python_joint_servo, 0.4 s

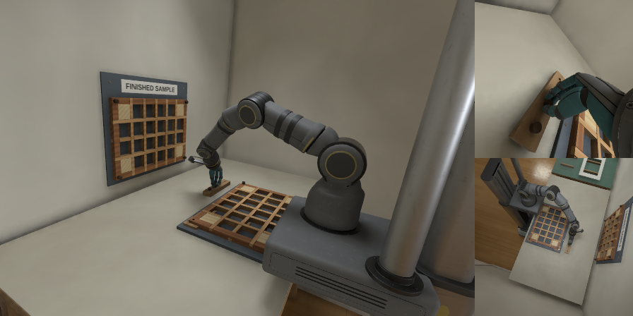R joints 2 62 -22 72 -25 43 97, 545 -249 833, 0 0 -100, -2 -100 0, 10, tips 13 27 104, 20 49 106, 5 50 105. Torso joints 581. Base. Camera 71 606 1236, 39 -88 -27, -90 -43 9
arm.servo_j([0.043, 1.089, -0.392, 1.260, -0.437, 0.743, 1.693])
arm.gripper.move(0.010)
arm.move_thumb(0.013, 0.027, 0.104)
arm.move_index(0.020, 0.049, 0.106)
arm.move_middle(0.005, 0.050, 0.105)
torso.move(0.581)
base.move(0.000, 0.000, 0.000)

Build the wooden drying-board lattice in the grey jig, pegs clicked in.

arm.servo_j([0.041, 1.069, -0.392, 1.268, -0.437, 0.752, 1.685])
arm.gripper.move(0.000)
arm.move_thumb(0.014, 0.038, 0.101)
arm.move_index(0.019, 0.043, 0.104)
arm.move_middle(0.005, 0.045, 0.103)
